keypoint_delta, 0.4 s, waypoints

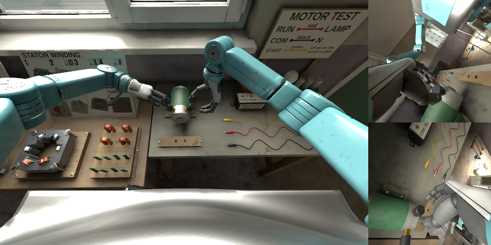R 53 484 368, -65 76 0, 70 59 -39, 50, tips 13 15 124, 24 79 125, 7 80 125. L -89 486 365, 64 77 1, -70 58 41, 50, tips 16 -15 124, 24 -79 126, 6 -79 125. Base. Head 0 60. Camera 1417, 0 87 50, 100 0 0

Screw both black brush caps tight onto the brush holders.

R528466478493494481508506517t502499500i500501500m500501500 L471465477493507483507494518t500501500i500499500m500499500 E501499
